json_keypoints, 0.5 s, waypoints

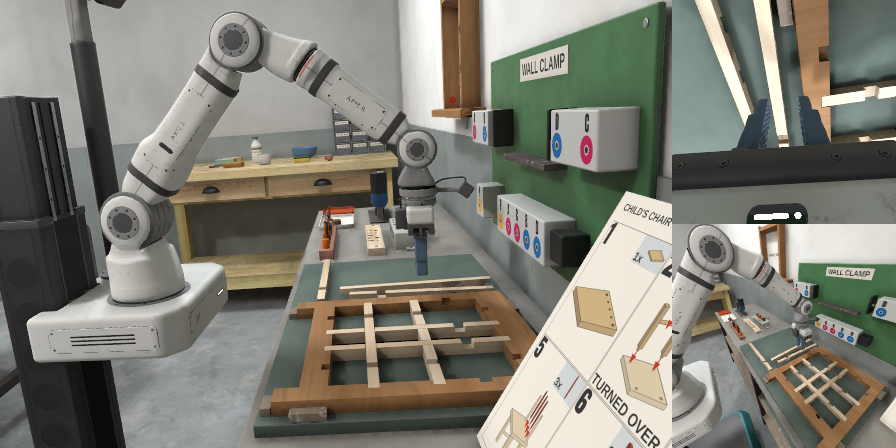R 619 -35 88, 0 0 -100, -3 -100 0, 29. Camera 548 -1002 383, -9 97 -21, 99 7 -8
{"arm": {"points": [619.2, -34.4, 207.9, 619.5, -10.2, 87.9, 617.9, -59.1, 88.0]}}

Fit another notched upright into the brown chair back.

{"arm": {"points": [623.9, -23.0, 207.2, 623.6, 1.0, 87.1, 623.2, -48.0, 87.3]}}
